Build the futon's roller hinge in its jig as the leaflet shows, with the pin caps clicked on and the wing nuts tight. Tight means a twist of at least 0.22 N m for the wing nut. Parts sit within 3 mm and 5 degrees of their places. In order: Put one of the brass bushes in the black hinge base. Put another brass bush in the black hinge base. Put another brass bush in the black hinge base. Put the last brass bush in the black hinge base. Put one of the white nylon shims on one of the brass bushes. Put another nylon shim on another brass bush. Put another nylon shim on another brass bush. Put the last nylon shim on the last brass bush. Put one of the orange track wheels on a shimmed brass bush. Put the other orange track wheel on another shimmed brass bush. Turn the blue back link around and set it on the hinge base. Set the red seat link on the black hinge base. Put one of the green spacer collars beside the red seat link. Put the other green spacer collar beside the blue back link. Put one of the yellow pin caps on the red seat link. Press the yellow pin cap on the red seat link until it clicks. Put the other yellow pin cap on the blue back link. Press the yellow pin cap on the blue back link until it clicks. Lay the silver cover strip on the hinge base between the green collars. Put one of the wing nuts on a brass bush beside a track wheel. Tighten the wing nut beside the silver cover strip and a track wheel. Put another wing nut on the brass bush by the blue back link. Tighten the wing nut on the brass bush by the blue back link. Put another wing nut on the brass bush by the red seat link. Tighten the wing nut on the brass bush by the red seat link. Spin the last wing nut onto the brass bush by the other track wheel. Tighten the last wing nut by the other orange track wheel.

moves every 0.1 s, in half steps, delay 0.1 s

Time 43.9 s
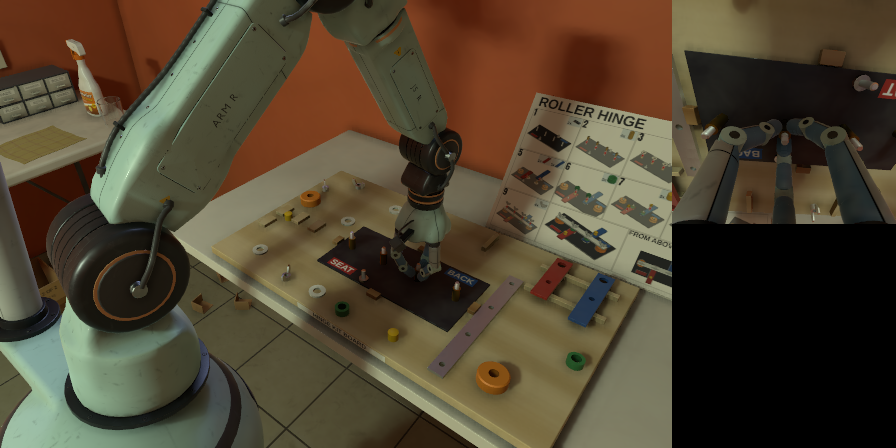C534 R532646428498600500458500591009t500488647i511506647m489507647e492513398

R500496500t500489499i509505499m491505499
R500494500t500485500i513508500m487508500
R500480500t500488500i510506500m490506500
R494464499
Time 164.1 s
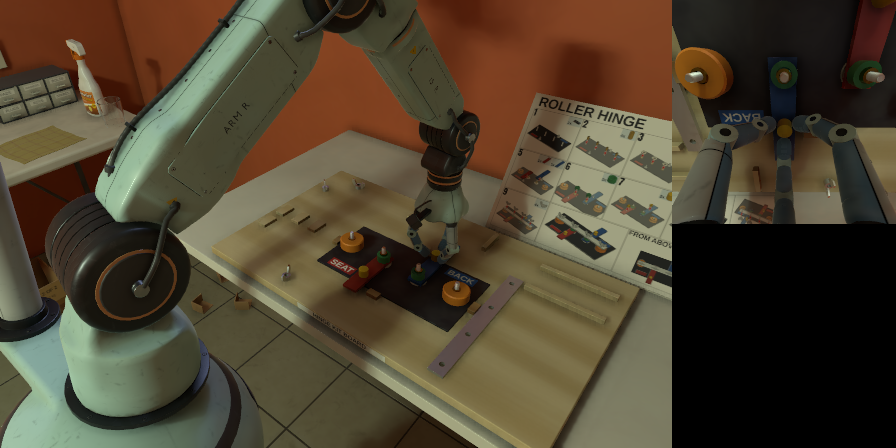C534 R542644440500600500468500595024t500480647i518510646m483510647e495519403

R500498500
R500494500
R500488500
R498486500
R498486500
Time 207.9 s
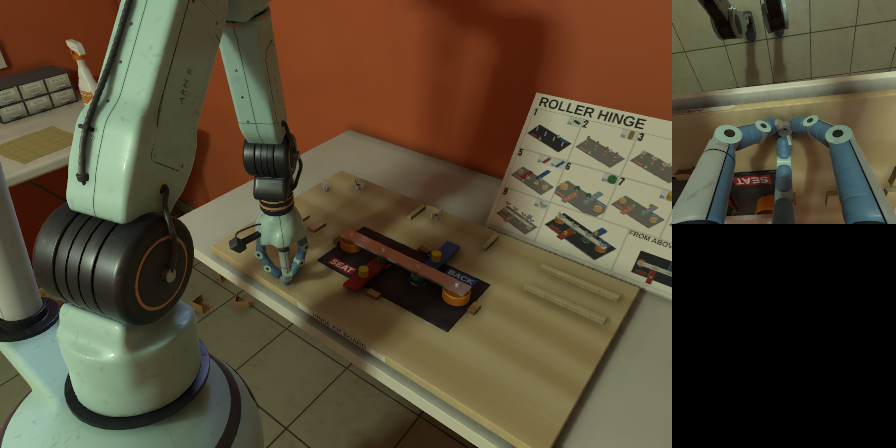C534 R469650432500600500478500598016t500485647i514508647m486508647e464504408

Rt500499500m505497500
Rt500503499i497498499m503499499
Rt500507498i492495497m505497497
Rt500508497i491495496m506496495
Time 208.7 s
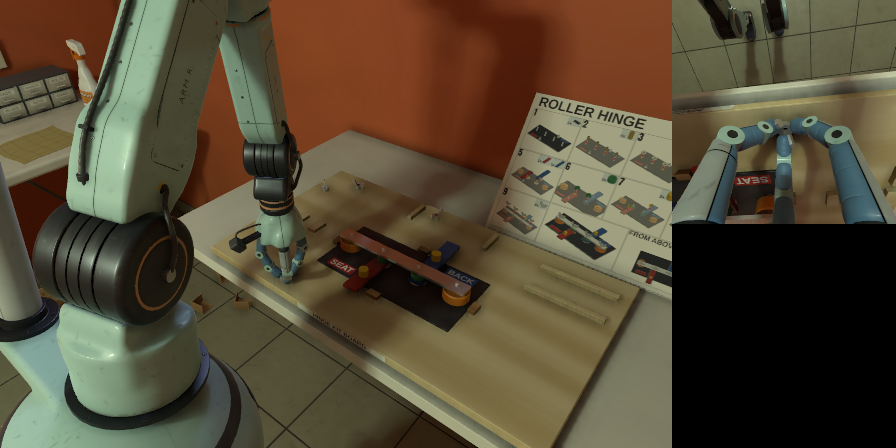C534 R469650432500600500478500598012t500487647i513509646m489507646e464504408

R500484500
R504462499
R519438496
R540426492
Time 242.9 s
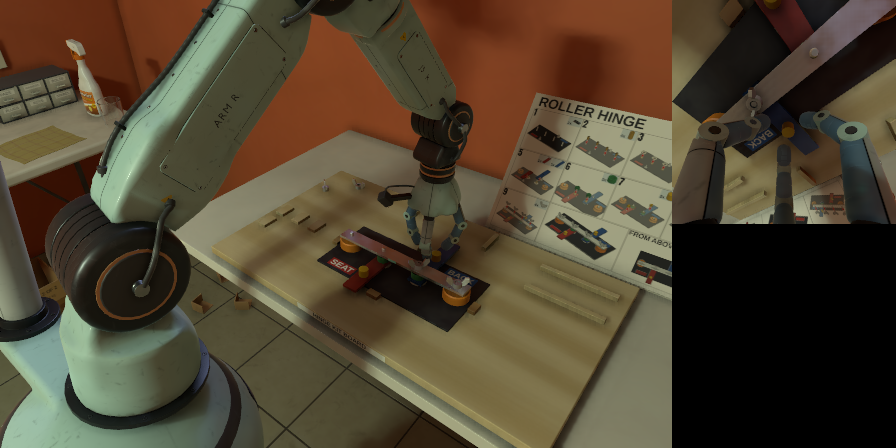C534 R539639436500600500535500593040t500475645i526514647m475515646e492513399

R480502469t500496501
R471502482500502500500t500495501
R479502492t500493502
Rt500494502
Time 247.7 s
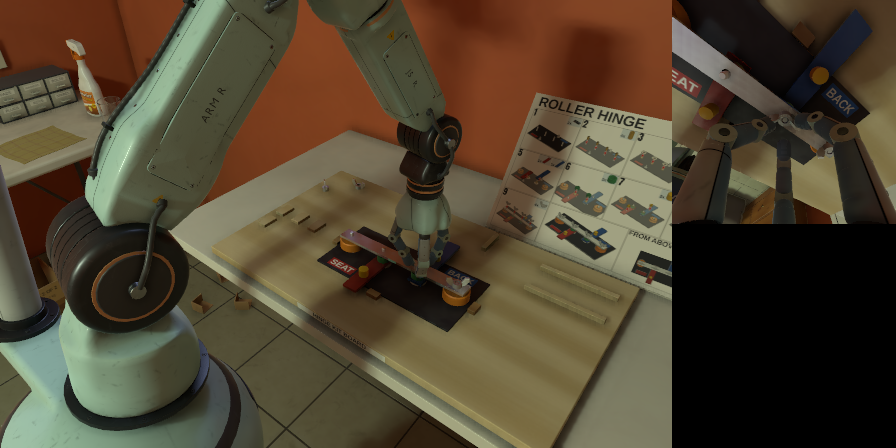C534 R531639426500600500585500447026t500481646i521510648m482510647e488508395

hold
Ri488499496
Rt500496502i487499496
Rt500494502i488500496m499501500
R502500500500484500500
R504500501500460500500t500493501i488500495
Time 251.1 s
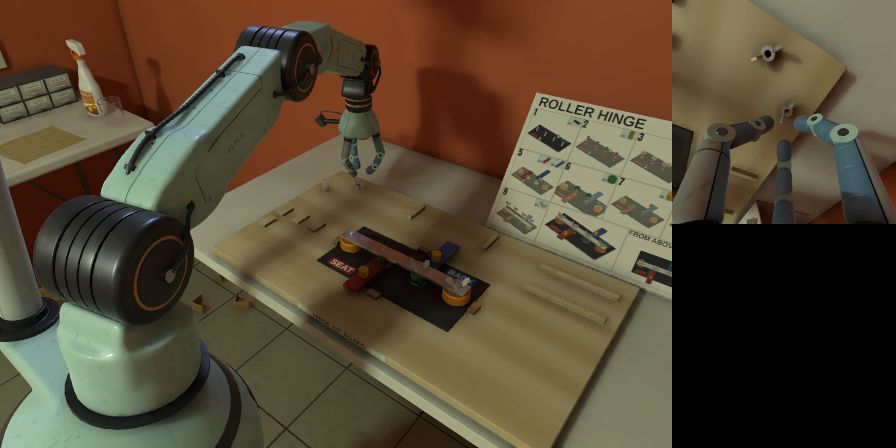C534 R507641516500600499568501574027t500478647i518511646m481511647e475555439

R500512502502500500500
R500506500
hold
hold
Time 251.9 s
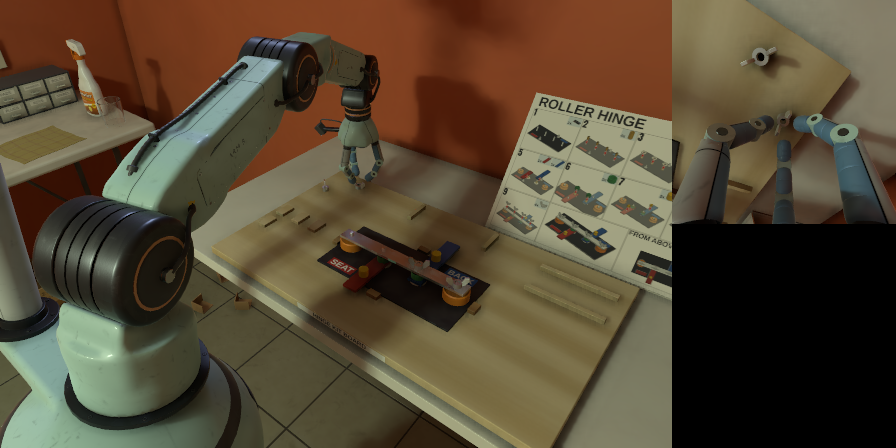C534 R506647516500600500568500574027t500478647i518511646m481511647e476558439

R500526500
R498514500
R500506500
R500504500
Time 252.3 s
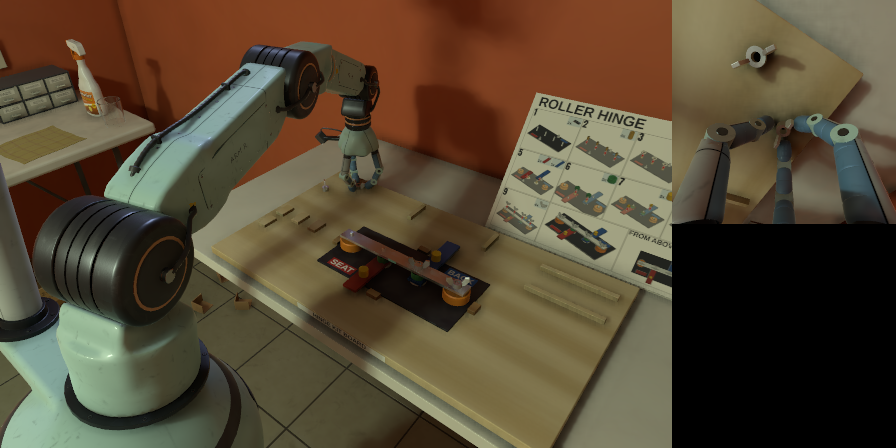C534 R506650516500600500568500574027t500478647i518511646m481511647e476560440

hold
Rt500505500i497498500m504497500
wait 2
Rt500505500i496498500m504497500
Rt500505500m504498500
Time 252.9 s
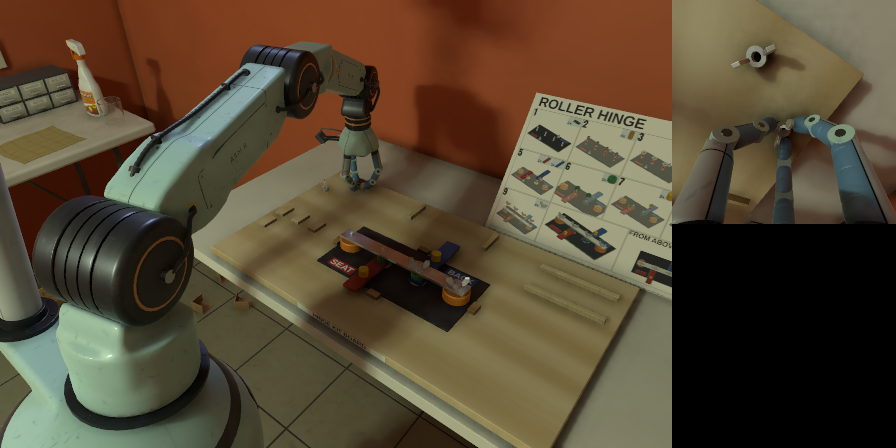C534 R506650516500600500568500574020t500483647i516509646m484509647e476560440

Rt500505500i497498500m504498500
Rt500499500i496497500m500499500
Ri496497500m499500500
Ri495497499
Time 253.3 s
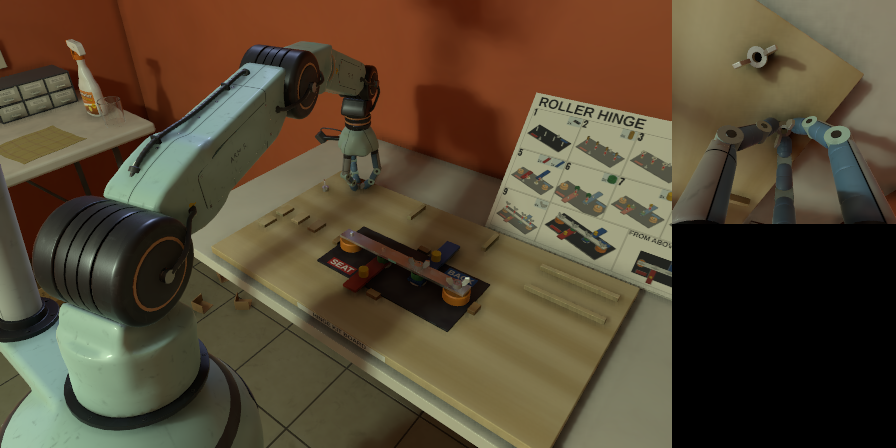C534 R506650516500600500568500574015t500484647i513508647m487508647e476560440

Ri495497500
Rt500503499i498498499m503498499
Rt500506498i495497497m508495497
Rt500507497i495497496m509495495
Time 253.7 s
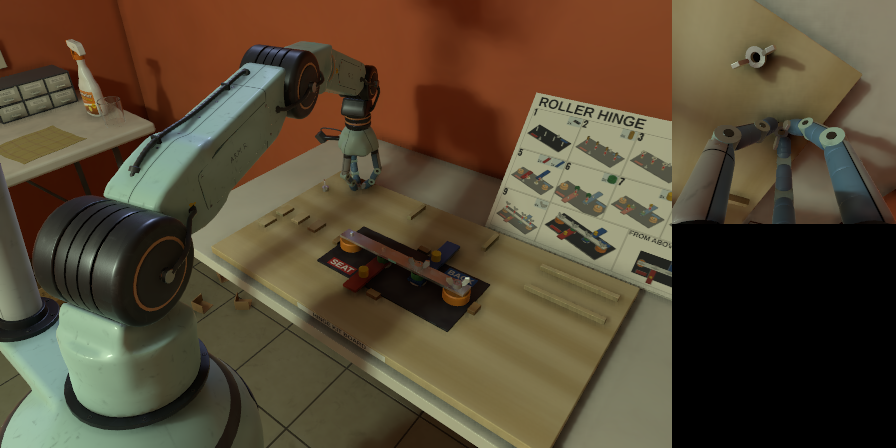C534 R506650516500600500568500574014t500483647i510506647m486508647e476560440

Rm508495496
hold
hold
R500486500m506494497
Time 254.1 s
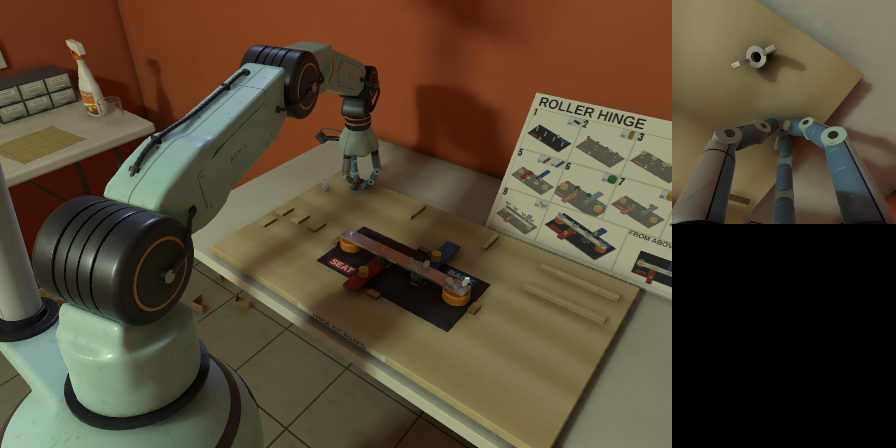C534 R506650516500600500568500574012t500485646i510506646m488508646e476560440

R501468496
R502442482500490500500
R505426466500478500500
R508428440500458500500
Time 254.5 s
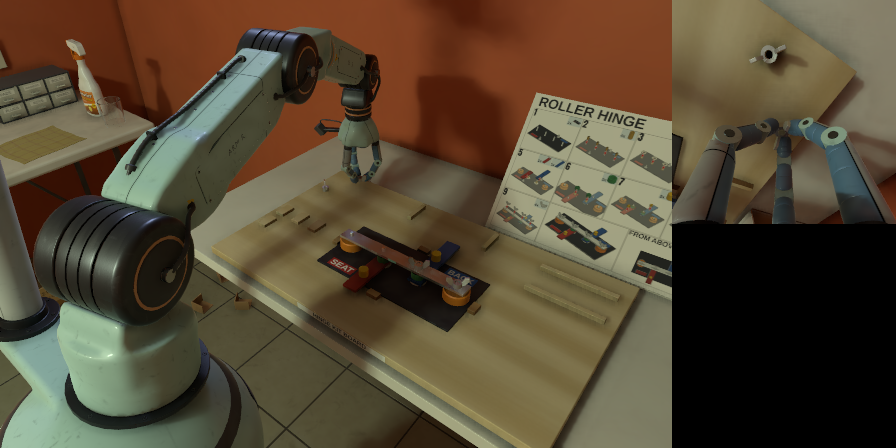C534 R507639512500600500562500579012t500485646i510506646m487508647e476548436

R511448418498442500500
R512464404498430502500
R512478400498424502500
R513488397498422500500
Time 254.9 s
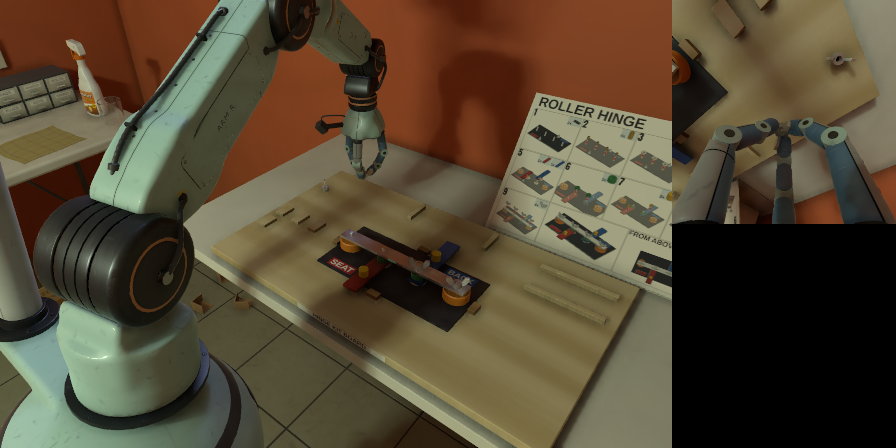C534 R510630493500600500517500598012t500485646i510506646m487508647e476526424

R513496397498422500500
R514500395498422502500
R513500397498424502500i495498499m507493496
R513500399498424502500
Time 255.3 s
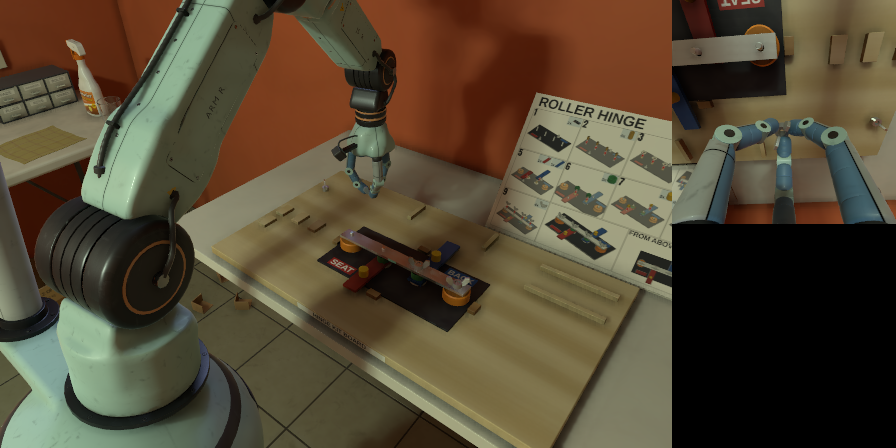C534 R513630471500600500461500592012t500485646i510506646m487508647e477513412

R511502398498424500500
R512504400498426500500
R512506411498432500500
R510510424498448502500
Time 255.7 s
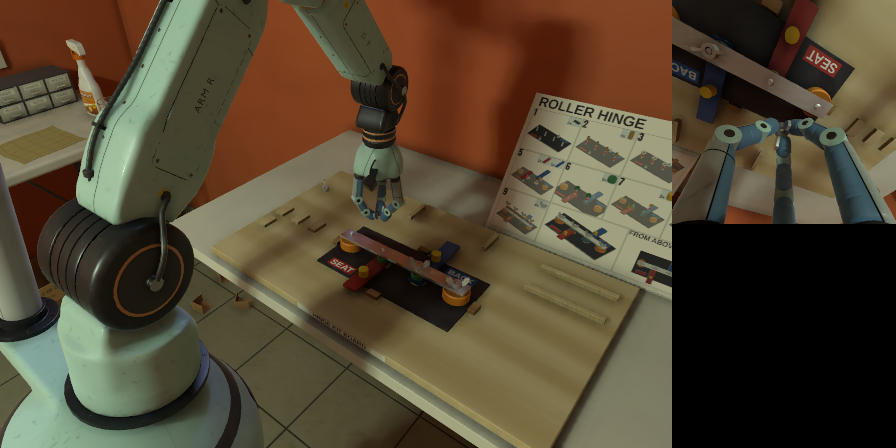C534 R515631452500600500423500564012t500485646i510506647m487507647e477507404

R505514444498468502500
R505518468500484500500
R502518488
R501512496498500500500
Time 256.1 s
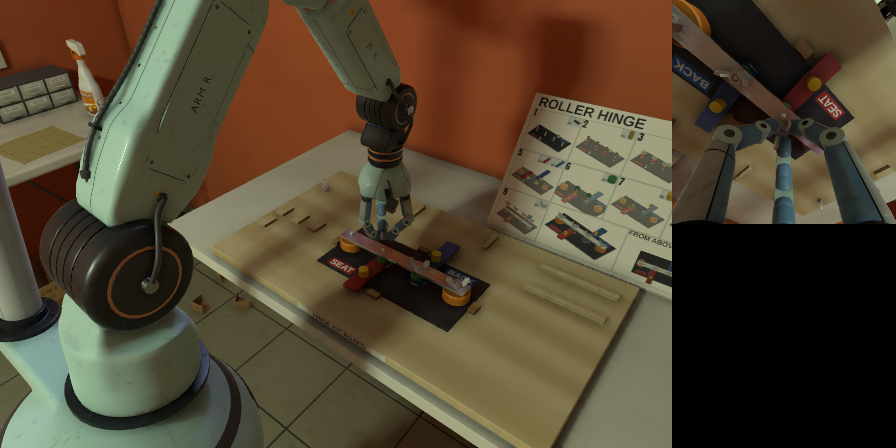C534 R516634441500600500411500546012t500485646i510506647m487507647e478505399

hold
hold
hold
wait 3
R500506502501500504500
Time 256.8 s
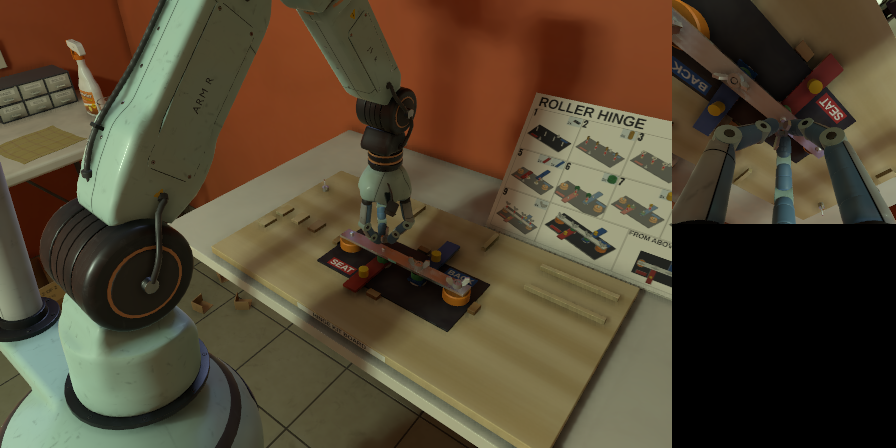C534 R516635441500600499411500546012t500485646i510506647m487507647e479505400

R498514502502500509500
R500516500
R500516500
R498514500
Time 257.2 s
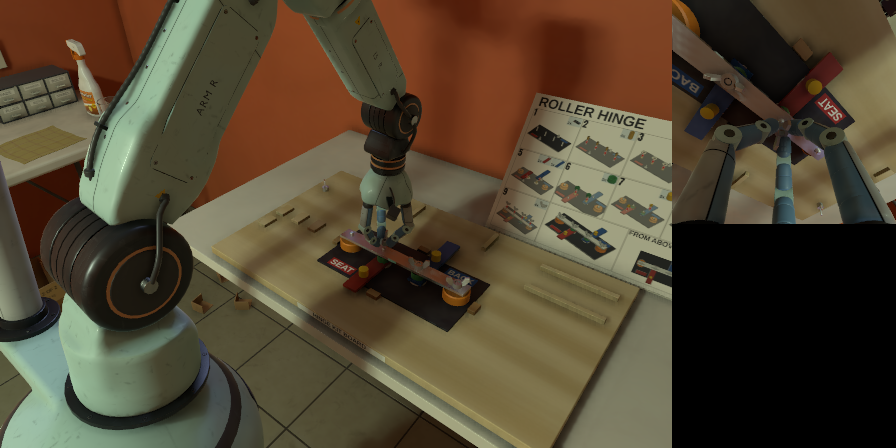C534 R516637441496600500411496546012t500485646i510506647m487507647e481507401

R500512500
R500508500
R500506500500506500500
R500502502500538500500
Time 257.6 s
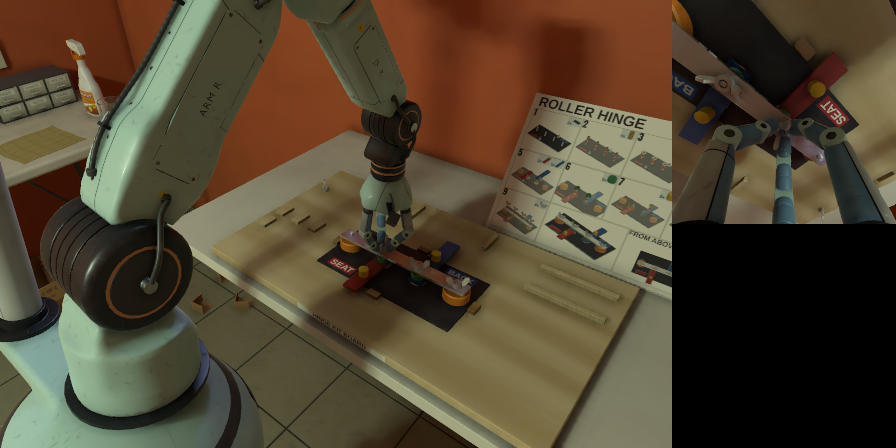C534 R516640441496600500411496546012t500485646i510506647m487507647e482509402

R500502502500574500500
R500502502500590500500
R500502502500592500500
R500502502500592500500
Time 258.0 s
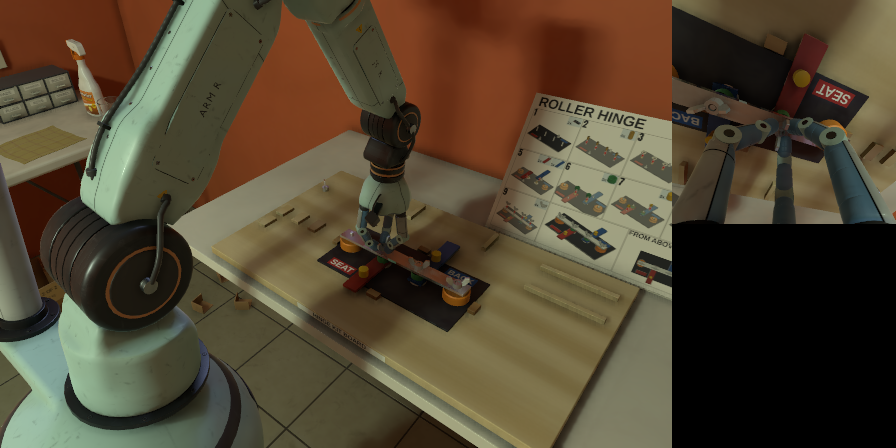C534 R516640442497600502441496581012t500484646i510506647m488508647e482508402

R500502502500588500500
R500500502500554500500
hold
hold
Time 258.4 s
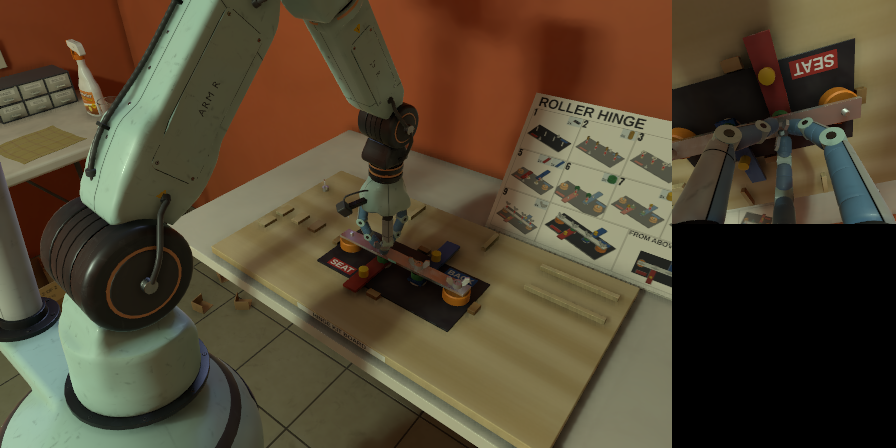C534 R516640442498600503494496600012t500484646i510506647m488508647e481508402

R500502500502500500500
hold
R500500500500500500500
hold
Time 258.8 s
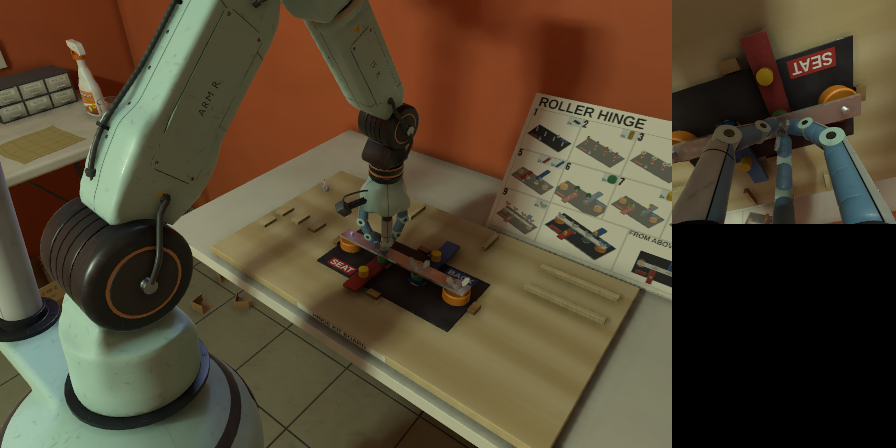C534 R516640442498600504495496600012t500484646i510506647m488508647e481508401

hold
R502500500496500499500t500504499i497499498m505494497
R504500499493500496500t500501499i499500499m502498499
R504496501493500496500t500499500i501500500m499500500
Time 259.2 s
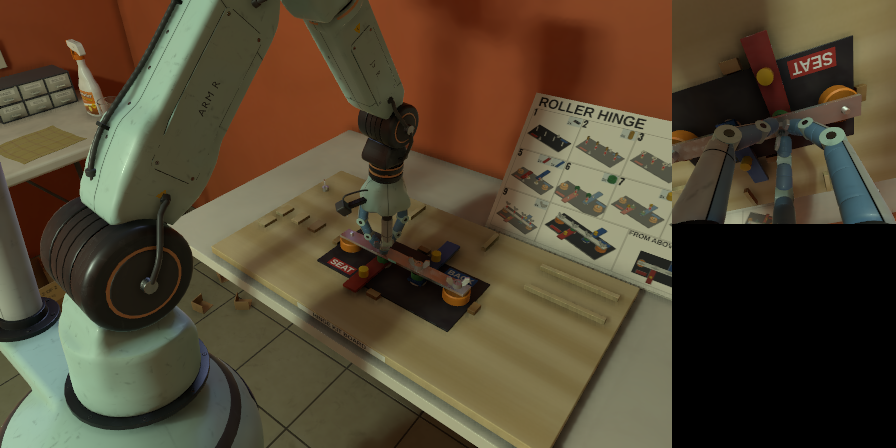C534 R516640442499600502495498600012t500484647i511506647m488508647e481508402

R502494502t500497500i502501500m496501500
R501492504t500495500i503502500m495502500
R500492508t500485500i515509499m486507500
R500494510t500489500i513508500m488506500
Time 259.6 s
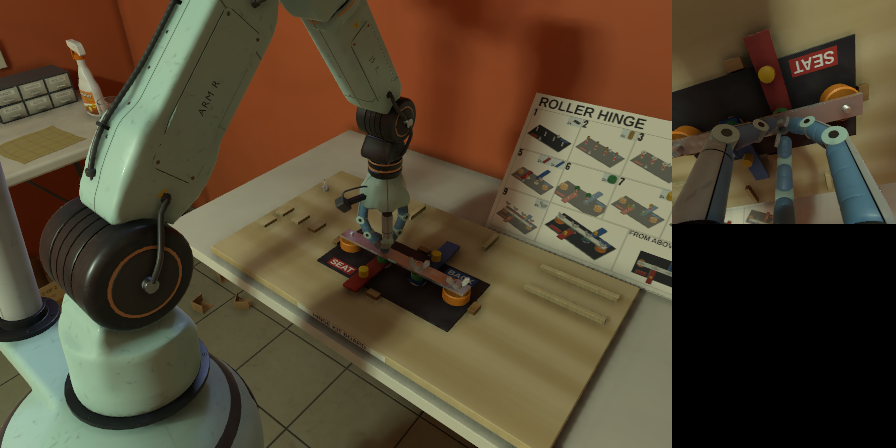C534 R516639442500600500495500600018t500481647i513507647m486509647e481508402

R500496510t500493500i510506500m492504500
hold
hold
hold
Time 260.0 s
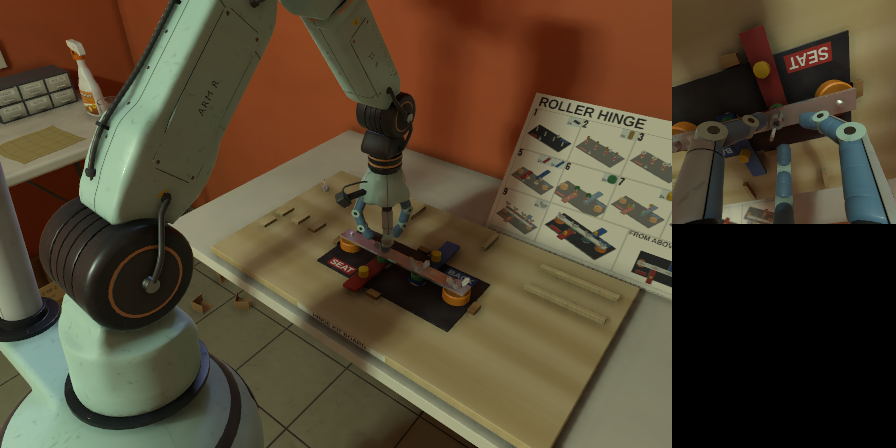C534 R516638444500600500495500600042t500470647i525514647m475514647e480508403

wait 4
R485500505
R471498510500502500500
R473498521
R483500531
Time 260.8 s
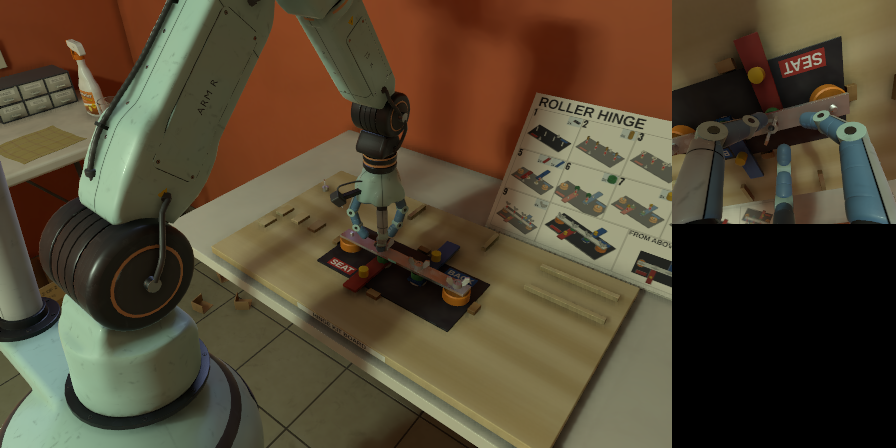C534 R513638446500600500496500600042t500470647i525514647m475514647e478507404

R499502536
R513500535502502500500t500503499
R525500526t500504499
R534500515500502500500t500505499
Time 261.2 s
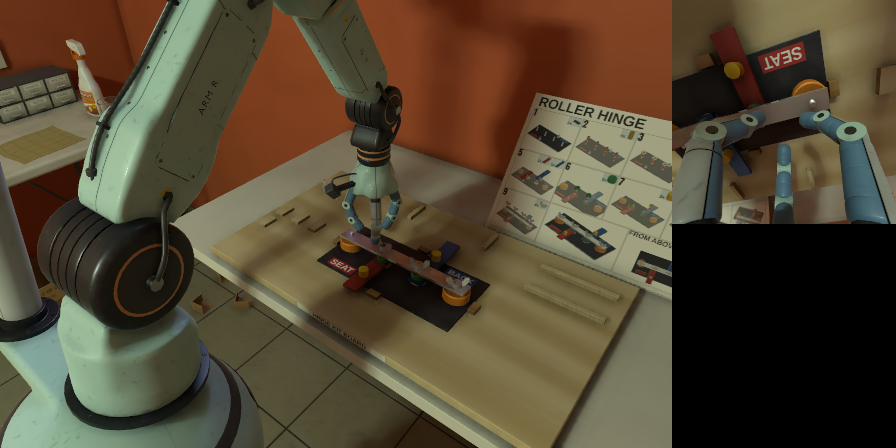C534 R512638452500600500497500600044t500468647i525514647m475514647e479509406

R537500499t500505499
R536502485
R526502473
R511502466500502500500t500499500
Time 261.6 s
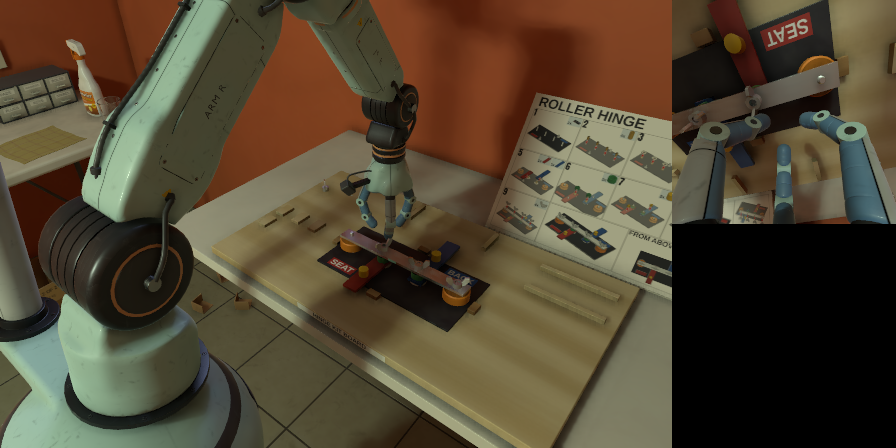C534 R520638453500600500498500600040t500474646i525514647m475514647e482512407

R496500462t500497501
R482500468t500495501
R472502478
R465502491500502500500t500493502
